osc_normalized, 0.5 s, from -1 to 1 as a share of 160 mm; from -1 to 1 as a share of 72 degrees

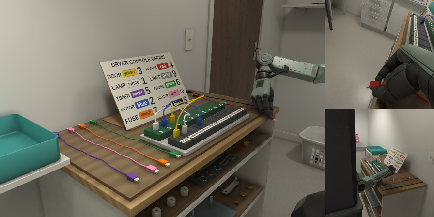R 363 -395 857, -2 33 -94, 100 1 -2, 2, tips 19 41 148, 23 71 150, 8 53 81, -13 49 72. Base. Camera 1537 -23 1267, -72 -62 -32, -65 76 0

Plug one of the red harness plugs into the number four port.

[-0.002, 0.017, 0.124, -0.043, -0.021, 0.009, 1.00, 0.000, 0.000, 0.000, 0.000, 0.000, 0.000, 0.000, 0.007, -0.021, 0.000, 0.007, -0.021, 0.000, 0.000, 0.000]
